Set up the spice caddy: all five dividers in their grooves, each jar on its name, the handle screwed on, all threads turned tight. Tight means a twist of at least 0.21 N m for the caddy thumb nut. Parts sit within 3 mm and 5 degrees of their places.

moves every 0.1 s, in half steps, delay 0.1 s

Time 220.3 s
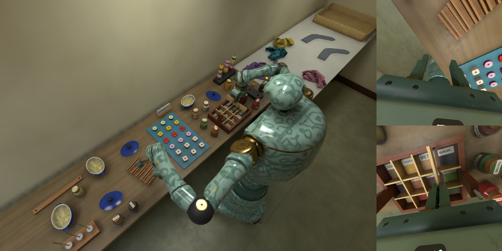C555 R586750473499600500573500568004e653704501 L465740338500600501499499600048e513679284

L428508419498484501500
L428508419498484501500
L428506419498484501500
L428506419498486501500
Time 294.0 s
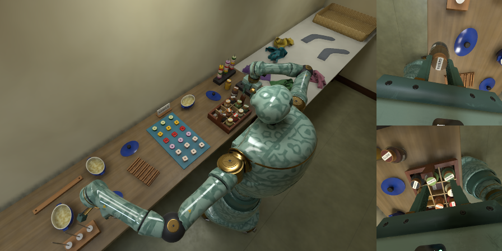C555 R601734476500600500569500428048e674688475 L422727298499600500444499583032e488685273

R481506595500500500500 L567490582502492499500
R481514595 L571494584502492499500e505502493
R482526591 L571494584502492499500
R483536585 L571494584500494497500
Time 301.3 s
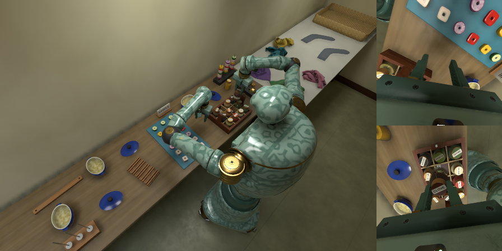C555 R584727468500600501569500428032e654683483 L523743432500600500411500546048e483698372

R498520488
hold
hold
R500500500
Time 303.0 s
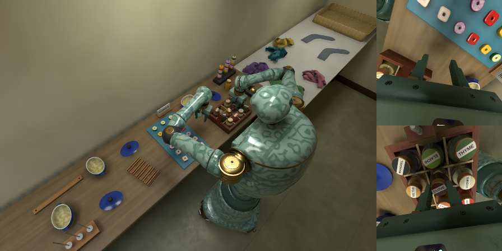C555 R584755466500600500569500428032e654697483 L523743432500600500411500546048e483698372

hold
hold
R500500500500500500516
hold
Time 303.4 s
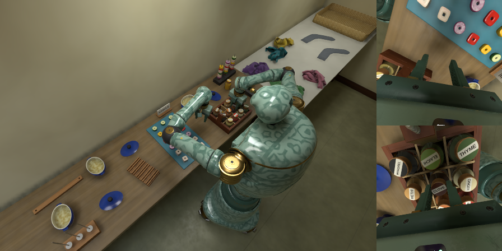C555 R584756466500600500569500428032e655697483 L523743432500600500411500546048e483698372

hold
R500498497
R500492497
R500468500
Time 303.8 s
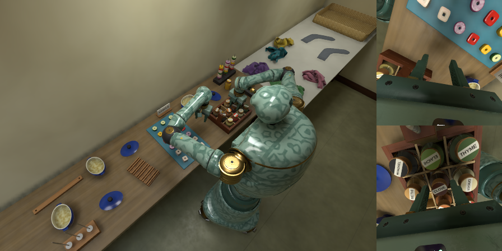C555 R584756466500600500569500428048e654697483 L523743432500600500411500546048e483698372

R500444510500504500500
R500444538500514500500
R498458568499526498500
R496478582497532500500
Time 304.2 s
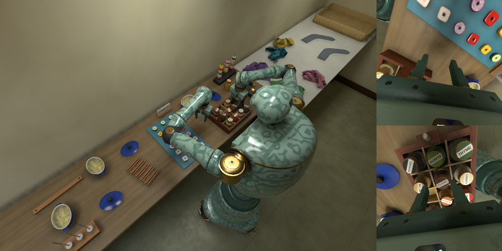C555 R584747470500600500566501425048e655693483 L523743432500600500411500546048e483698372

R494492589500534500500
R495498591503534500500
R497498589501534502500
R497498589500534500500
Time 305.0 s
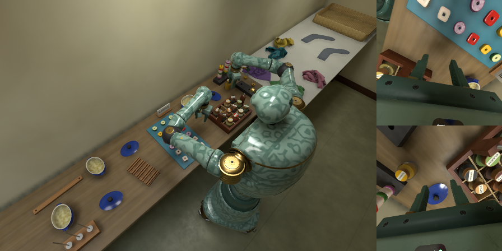C555 R581744510500600499520499402048e650691485 L523743432500600500411500546048e483698372

R496498588503534500500
R496498575503530500500
R496500559503524500500
R499500534
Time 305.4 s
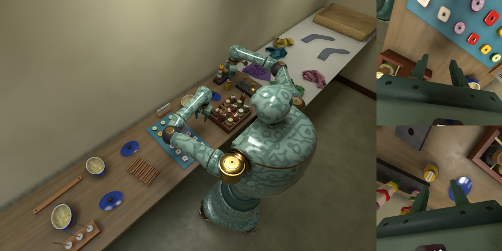C555 R580743530500600499493499400048e637690486 L523743432500600500411500546048e483698372

R500500510502504499500
hold
hold
hold
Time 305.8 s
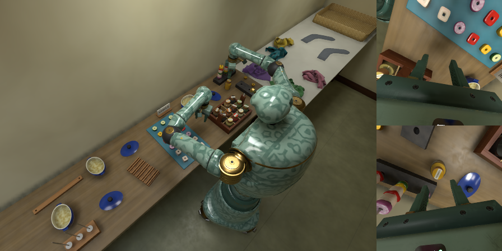C555 R580743533500600500489500401048e636690486 L523743432500600500411500546048e483698372

hold
R510530500
R520562499
R517568499
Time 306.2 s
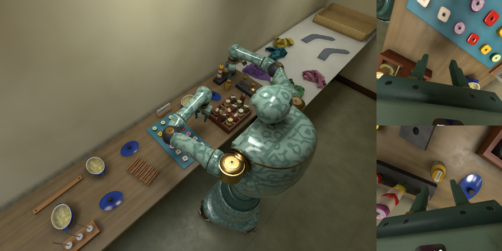C555 R582748532500600500489500401048e637692486 L523743432500600500411500546048e483698372

R507558499
R500534497
R499510498501500502500
hold
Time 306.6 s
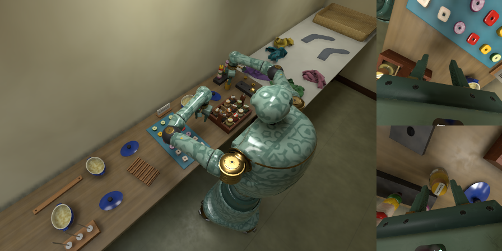C555 R583759532500600500489500401048e639697485 L523743432500600500411500546048e483698372

hold
R499498498500500500460
R499498498500500500460
R502498499500500500463
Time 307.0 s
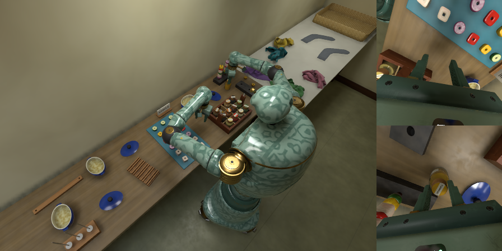C555 R583759532500600500489500401032e639697485 L523743432500600500411500546048e483698372

R502498499
R502492499
R500464500
R499430498
R500408497
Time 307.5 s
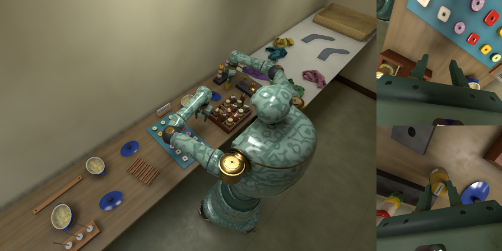C555 R583754533500600500489500401032e639694486 L523743432500600500411500546048e483698372

R501398494
R495400478500498500500
R488412459500496500500
R480444429500494500500e520466497
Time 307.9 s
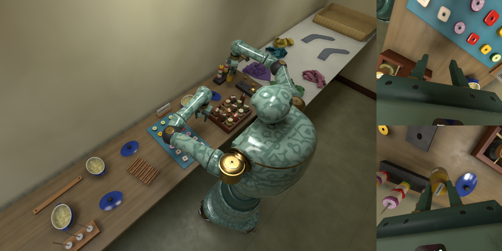C555 R583735531499600500490500401032e640687486 L523743432500600500411500546048e483698372

R472474407499492498500
R470492398497492500500
R468498395497492500500
R468498395497492500500
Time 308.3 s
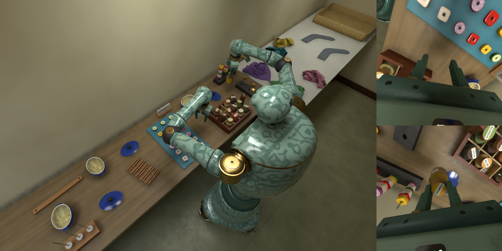C555 R576727510500600501496501400032e644682485 L523743432500600500411500546048e483698372

R468498395498492501500
R468498395500492500500
R470500394499492498500
R470500394497492500500
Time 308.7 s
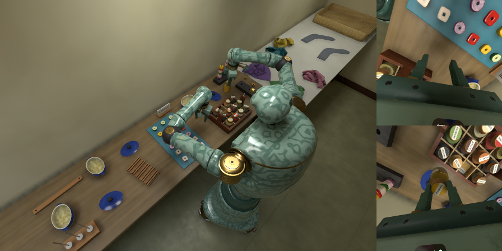C555 R570727490500600501501501400032e643680485 L523743432500600500411500546048e483698372

R469504400497494500500
R476520422498494501500
R486532450498496501500
R494522477
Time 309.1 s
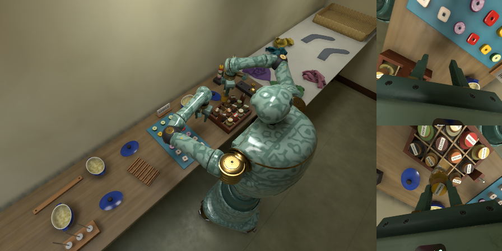C555 R564730469500600501507501400032e634679485 L523743432500600500411500546048e483698372

R499506493
hold
hold
R502522499
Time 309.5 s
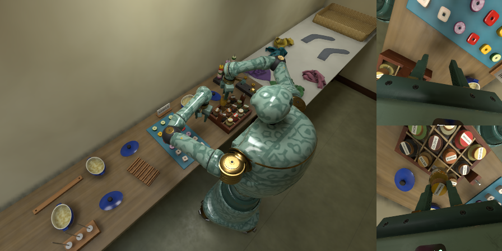C555 R563732467500600500507500400032e634680486 L523743432500600500411500546048e483698372

R500544500
R501558502
R502562499
R502560499
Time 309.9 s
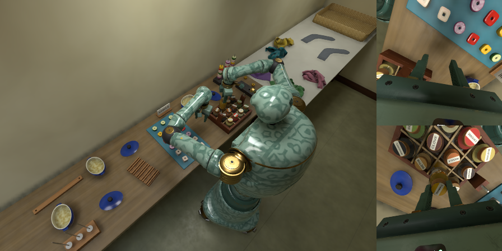C555 R563744467500600500507500400032e634687486 L523743432500600500411500546048e483698372

R502556499
R502550499
R500542500
R500522500
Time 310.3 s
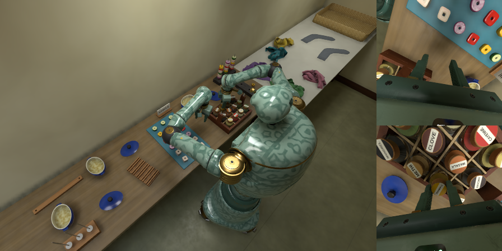C555 R564755467500600500507500400032e634692486 L523743432500600500411500546048e483698372

hold
hold
R500502500500500500516 L500498500500500500496
hold
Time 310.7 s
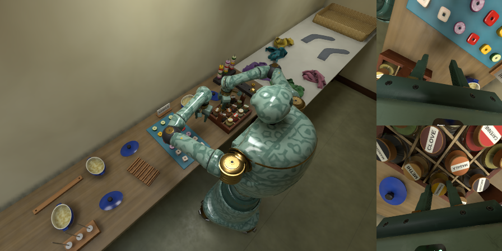C555 R564756467500600500507500400036e634694486 L523743432500600500411500546044e483698372

hold
hold
R502482499 L484498500500502500500
R502454499 L456496502500506500500
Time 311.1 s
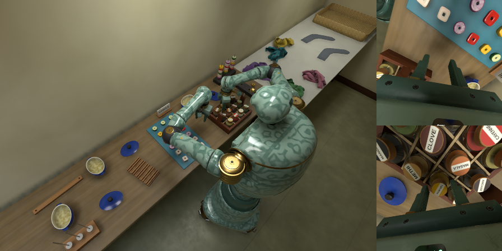C555 R564755467500600500507500400048e634693486 L521743432500600500411500546044e483698372

R499430498 L428492503500508500500
R500416497 L411490504500510500500
R500418497 L405490506500512500500
R502430499 L404490507498512501500e489508480
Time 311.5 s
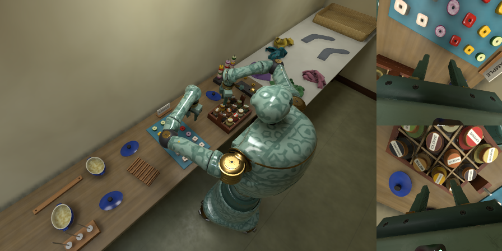C555 R564740467499600500507500400048e634686486 L506741433501600500415501552044e480698367

R500454500500500497500 L404490505500512503500e492510483
R500480500 L403488506501512502500
L403488506501512502500
L403488506500512503500
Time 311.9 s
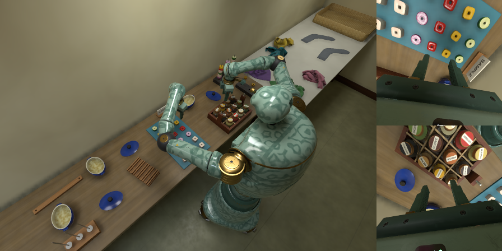C555 R564732467501600501507500400048e634680486 L484738434501600500420501560044e478699364

L404488507500512503500
L402488509501512502500
L411488507501512502500
R502498499 L425490506500510503500
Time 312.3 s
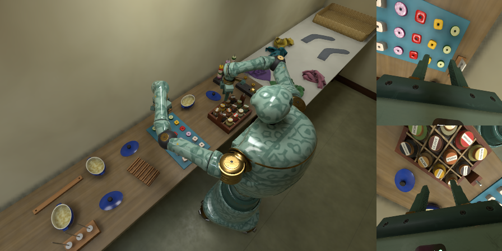C555 R564733467501600501507500400048e634680486 L463736435501600500426501567044e479698366

L451492503500506503500
hold
L497498502
L500498500
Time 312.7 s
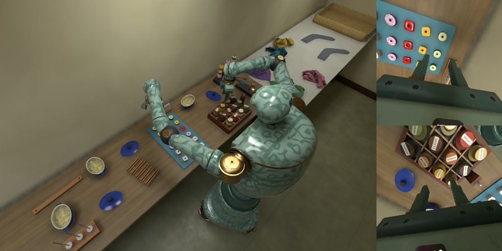C555 R564732467501600500507500400048e634679486 L454735435501600499429501570044e481696370

hold
B500501500
B500505500
B500510500
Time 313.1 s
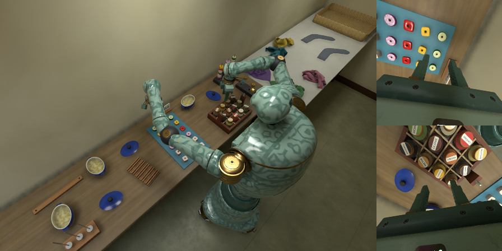C555 R563733467501600500507500400048e633679485 L454735435500600499428500570044e481696370

B500515500
B500520500
B500525500
B500530500
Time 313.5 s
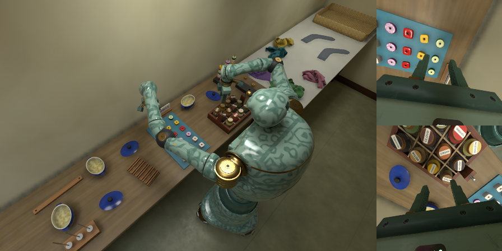C555 R557732461501600500507500400048e627680479 L448735429500600499428500570044e475696364

B500534500
B500539500
B500543500
B500547500
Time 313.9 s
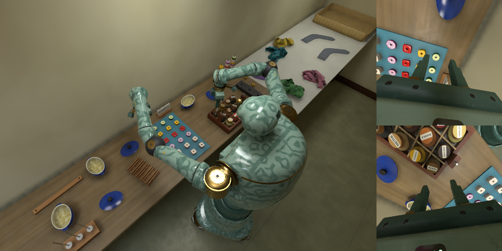C555 R544732450501600500507500400048e614680468 L435735418500600499428500570044e462696353

B500550500
B500553500
B500556500
B500558500
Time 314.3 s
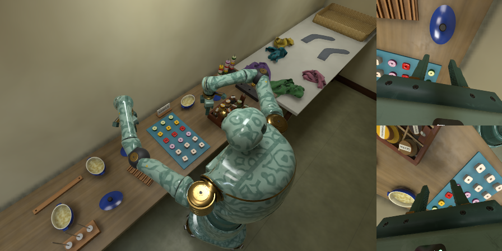C555 R530732436501600500507500400048e602679456 L420735404500600499428500570044e450696341

B500560500
B499563500
B499564500
B500564500
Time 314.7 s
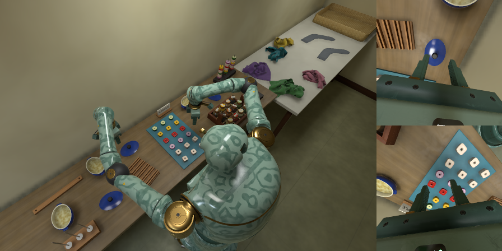C555 R507732415501600500507500400048e577679433 L398735383500600500428500570044e425696318

B500566500
B500565500
B500565500
B500564500
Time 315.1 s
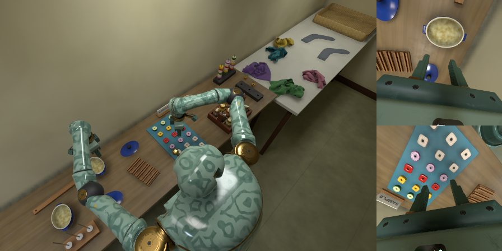C555 R488732398501600500507500400048e561679418 L379735366500600500428500570044e409696303

B500563500
B500562500
B500560500
B500558500
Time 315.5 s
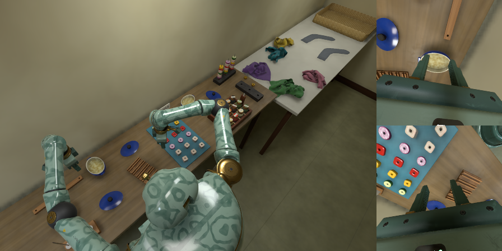C555 R468732379501600500507500400048e540679399 L358735347500600500428500570044e388696284

B500555500
B500551500
B500548500
B500545500
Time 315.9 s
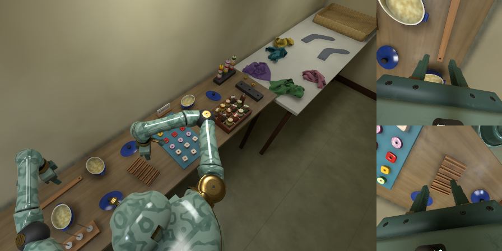C555 R448732361501600500507500400048e518679379 L339735329500600500428500570044e366696264

B500541500
B500536500
B500532500
B500528500
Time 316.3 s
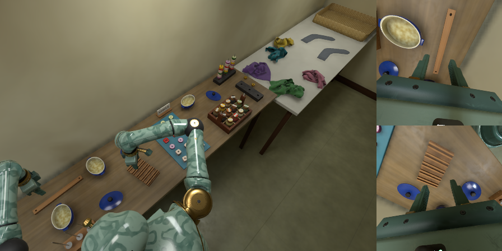C555 R437732351501600501507500400048e509679370 L328735319500600500428500570044e356696255

B500523500
B500518500
B500513500
B500508500
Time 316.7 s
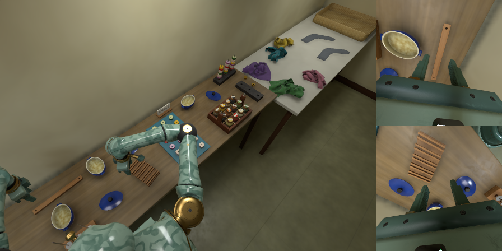C555 R430732344501600501507500400048e501679363 L321735312500600500428500570044e349696248

hold
hold
L503504500
L502534506
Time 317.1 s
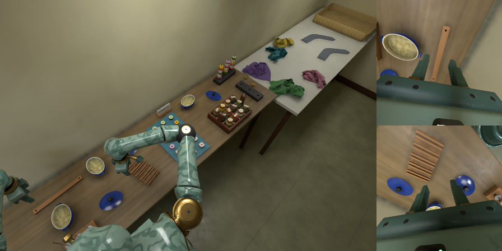C555 R429732344501600500507500400048e499679362 L320736312500600500428500570044e347696247

L502566512
L504590518
L505598519503500500500
L504596515
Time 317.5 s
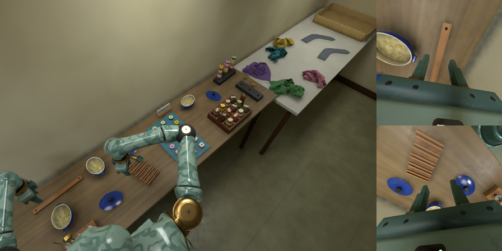C555 R429732344501600500507500400048e499679362 L320751315500600499428501570044e350702249

L503588510
L502574506
L501560502
L500532500
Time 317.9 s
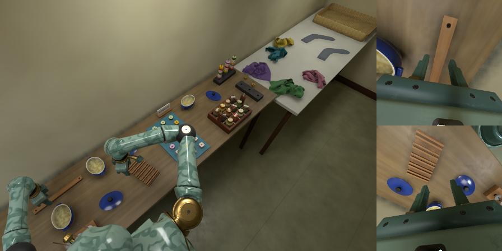C555 R429732344501600500507500400048e499679362 L321771317500600500428500569044e356710254

hold
hold
hold
hold
R502500499500500500496 L500500500500500500460
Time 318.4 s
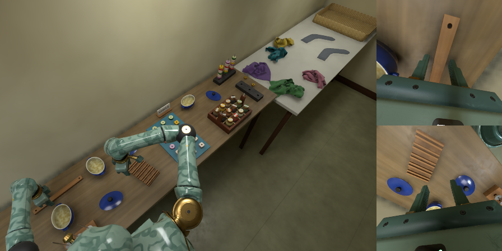C555 R429732344501600500507500400048e499679362 L321772317500600500428500569044e357710254

L502500499500500500460
L502498499500500500470
hold
R512498511500494500500 L500480500
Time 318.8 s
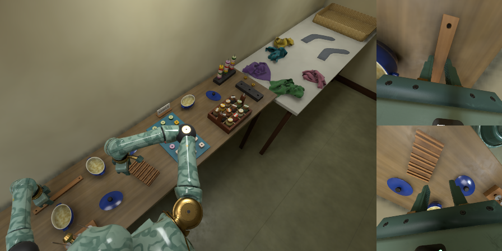C555 R429733344501600500507500400044e499680362 L321772317500600500428500569025e357710254

R532498531500482500500 L500448500
R551498549500472500500 L500418500
R562498558500466500500 L503400500
R564498562500464500500 L512398498e478458489
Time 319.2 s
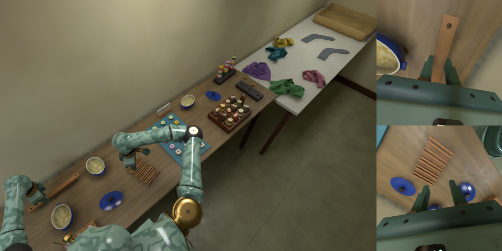C555 R439732353500600500526500403044e511683361 L321757317500600500428500570025e353705252

R565500563500464500500 L530402496
R567500565502464499500 L555422495
R567500565502464499500 L583448495
R565498563500464500500 L602468493499502498500
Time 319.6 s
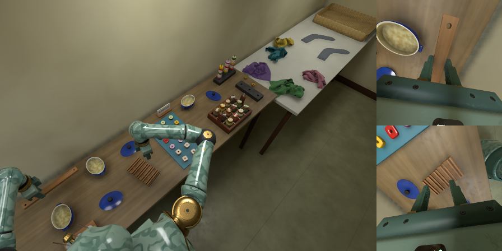C555 R452732366500600500548500413044e522685359 L329741317499600501428499570025e349701248

R565498563500464500500 L608478491
R567498565502462499500 L608482491499502496500
R565498563502462499500 L609484493
R565500563502464499500 L607484494499502498500
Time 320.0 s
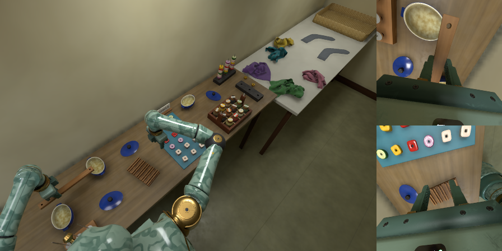C555 R466732380500600499571499430044e532688356 L352736315499600501429499571025e347699245

R567500565500464500500 L607482494499502498500
R562500558500466500500 L609482493
R551498549503472500500 L609482493500502497500
R535498534503480500500 L609482493
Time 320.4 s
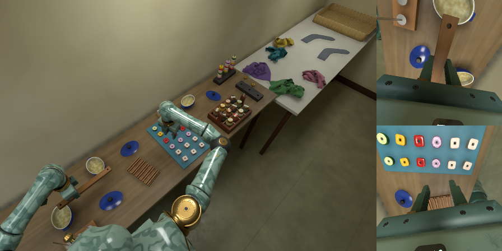C555 R481732395500600499588500452044e539689352 L378731314499600501430499572025e349693250

R514498514 L606482492
L605482494499502498500
L606482492e541480542
L599484493
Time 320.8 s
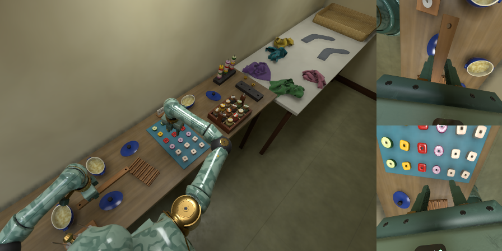C555 R483732397500600500590500456044e539689352 L399728313499600500431500572025e354688256

L583486495
L556490497
L523494497502502499500
hold
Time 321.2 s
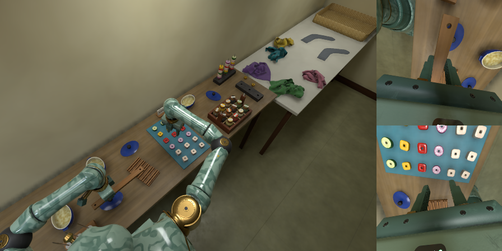C555 R483732397500600500590500456044e539689352 L414726313500600500431500573025e363684264

hold
hold
R502500499
B500498500
B500494500
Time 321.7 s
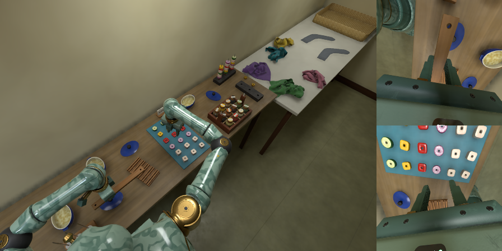C555 R483732397500600500590500456044e539689352 L414726312500600500432500573025e363684264

B500491500
B500488500
B500484500
B500481500
